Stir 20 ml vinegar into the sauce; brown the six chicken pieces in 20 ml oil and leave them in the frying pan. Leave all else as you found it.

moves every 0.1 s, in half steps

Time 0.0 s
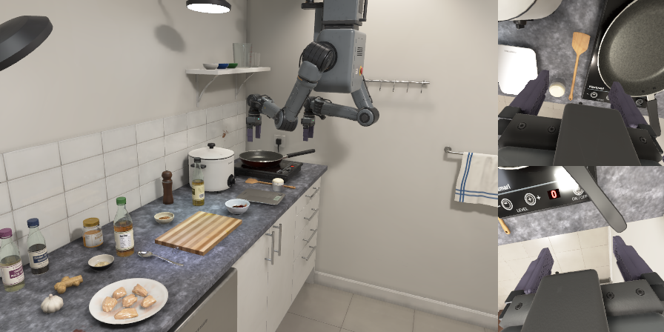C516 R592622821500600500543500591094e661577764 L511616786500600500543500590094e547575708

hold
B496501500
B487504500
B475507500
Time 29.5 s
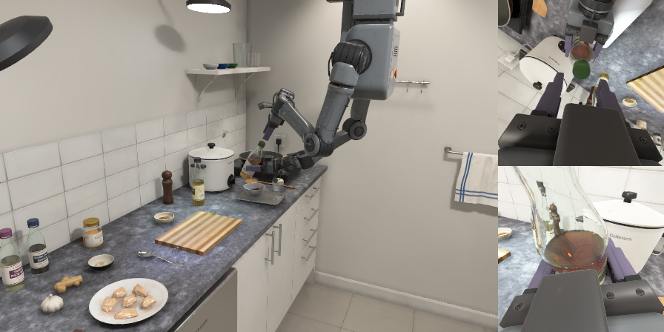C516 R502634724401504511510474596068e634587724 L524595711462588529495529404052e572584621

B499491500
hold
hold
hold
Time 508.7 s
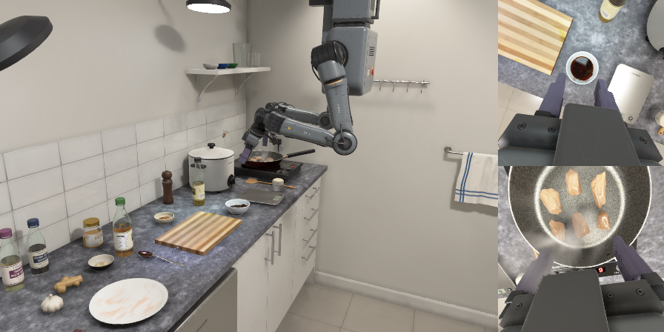C516 R533631824491599504542500591094e610584768 L497614667459591508520500598046e599584634

hold
hold
hold
hold
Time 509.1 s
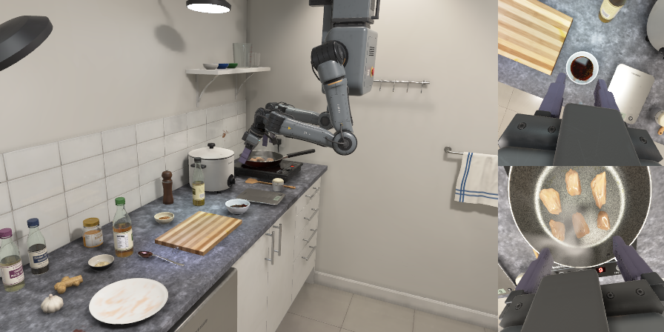C516 R533631824491599504542500591094e610584768 L497614667459591508520500598046e599584634

hold
hold
hold
hold
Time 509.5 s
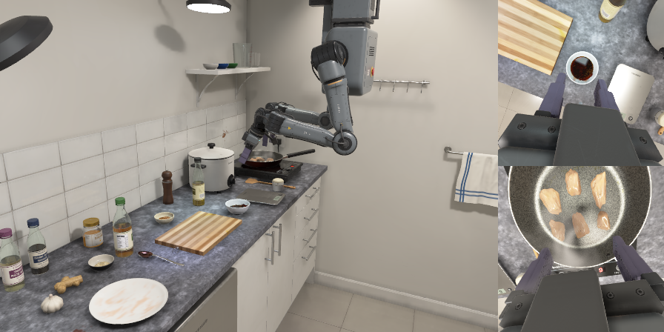C516 R533631824491599504542500591094e610584768 L497614667459591508520500598046e599584634

hold
hold
hold
hold
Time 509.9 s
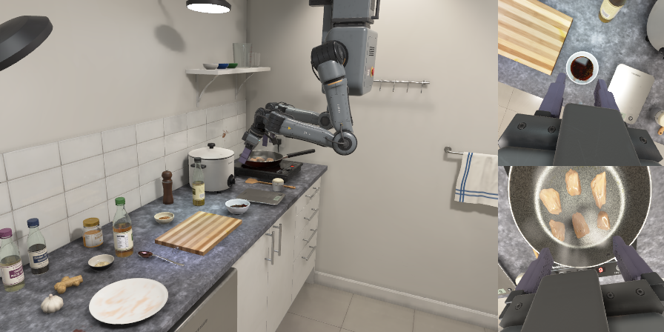C516 R533631824491599504542500591094e610584768 L497614667459591508520500598046e599584634

hold
hold
hold
hold
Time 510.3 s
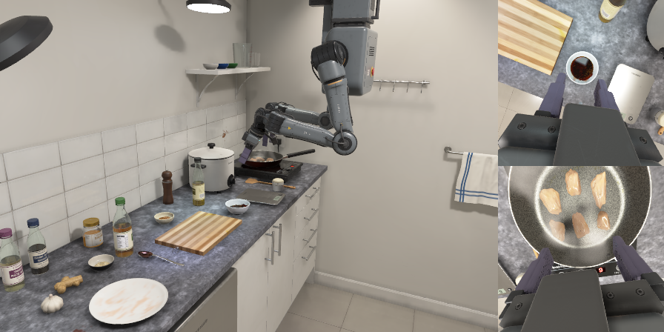C516 R533631824491599504542500591094e610584768 L497614667459591508520500598046e599584634

hold
hold
hold
hold
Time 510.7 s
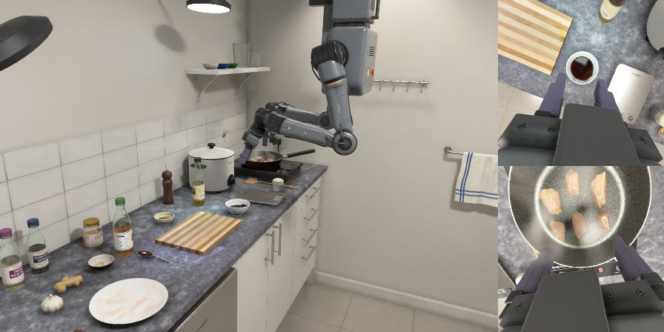C516 R533631824491599504542500591094e610584768 L497614667459591508520500598046e599584634

hold
hold
hold
hold
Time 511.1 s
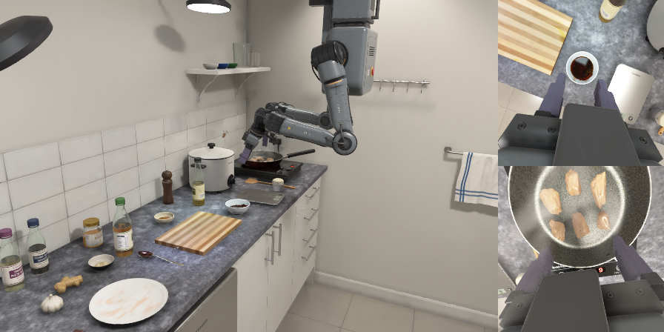C516 R533631824491599504542500591094e610584768 L497614667459591508520500598046e599584634

hold
hold
hold
hold
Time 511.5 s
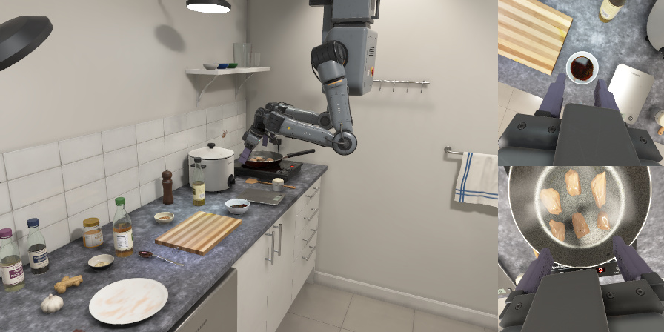C516 R533631824491599504542500591094e610584768 L497614667459591508520500598046e599584634

hold
hold
hold
hold
